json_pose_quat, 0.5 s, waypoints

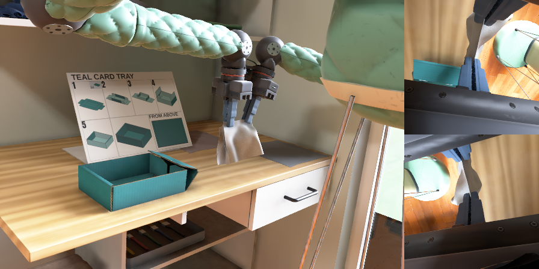R 546 -285 986, 5 34 -94, 99 -14 0, 2. L 556 -209 982, 0 0 -100, -99 13 0, 4. Base. Camera -83 670 1221, 62 -74 -25, -75 -65 7
{"right": {"position": [0.546, -0.285, 0.986], "rotation": [0.115, -0.743, -0.646, -0.131], "gripper": 0.002}, "left": {"position": [0.556, -0.209, 0.982], "rotation": [0.000, 0.658, -0.753, 0.000], "gripper": 0.004}, "base": [0.000, 0.000, 0.000]}

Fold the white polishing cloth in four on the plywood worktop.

{"right": {"position": [0.546, -0.317, 0.935], "rotation": [0.114, -0.737, -0.653, -0.131]}, "left": {"position": [0.557, -0.240, 0.932], "rotation": [-0.002, 0.661, -0.751, 0.002], "gripper": 0.002}}
